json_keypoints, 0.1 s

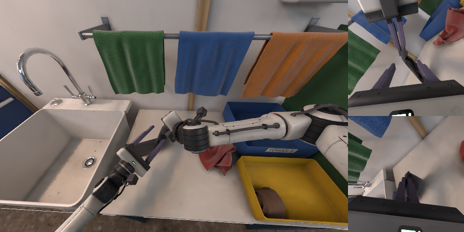R 497 28 953, 70 31 -64, -39 -59 -71, 6. L 464 77 919, 83 -55 0, -37 -57 -73, 76. Base. Head 0 45. Camera 151 0 1358, 71 0 -71, 0 -100 0
{"right": {"points": [412.6, -9.6, 1030.4, 501.8, 35.6, 962.7, 491.5, 20.0, 943.9]}, "left": {"points": [364.4, 143.3, 919.0, 446.4, 49.7, 884.0, 482.4, 104.2, 954.5]}, "base": [0.0, 0.0, 0.000], "head": [0.000, 0.787]}

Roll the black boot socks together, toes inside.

{"right": {"points": [403.7, -1.7, 1031.4, 493.1, 43.9, 964.2, 482.3, 27.7, 944.5]}, "left": {"points": [364.7, 143.6, 918.7, 446.6, 50.0, 883.6, 482.7, 104.5, 954.1]}, "base": [-0.1, 0.0, 0.000], "head": [0.002, 0.787]}
